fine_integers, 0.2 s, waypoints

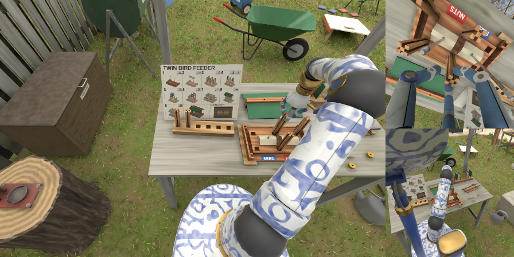R 532 -283 980, 1 -2 -100, 2 100 -2, 27, tips 0 -28 147, 17 7 147, -16 7 147. Base. Head 0 54. Camera 13 151 1593, 59 0 -81, 0 -100 0
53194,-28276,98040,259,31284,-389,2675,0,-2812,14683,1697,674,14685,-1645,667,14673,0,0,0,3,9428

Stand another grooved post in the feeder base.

53203,-28269,97814,396,31286,-253,1268,0,-2866,14687,897,536,14363,-770,509,14367,31,-11,4,182,9480
